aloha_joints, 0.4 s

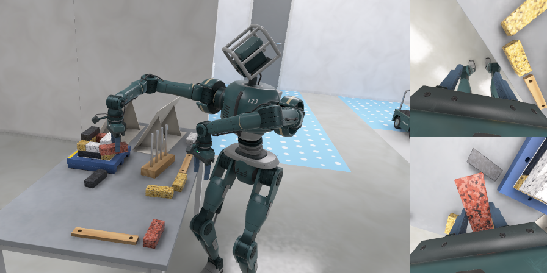R joints 103 55 -108 78 -81 83 44, 528 -383 181, 1 0 -100, -39 -92 -1, 45. L joints 105 8 -114 106 -81 66 73, 357 -21 122, 0 0 -100, -34 -94 0, 70. Torso joints 404. Base. Camera 1391 696 794, -77 -53 -37, -59 80 8
[1.828, 0.143, -1.981, 1.854, -1.418, 1.149, 1.277, 0.64, 1.797, 0.964, -1.889, 1.363, -1.419, 1.454, 0.771, 0.41, 0.404, 0.000, 0.000, 0.000]

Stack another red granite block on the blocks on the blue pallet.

[1.778, -0.049, -1.998, 1.687, -1.409, 1.121, 1.675, 0.64, 1.834, 1.041, -1.876, 1.163, -1.428, 1.536, 0.783, 0.31, 0.405, 0.000, 0.000, 0.000]
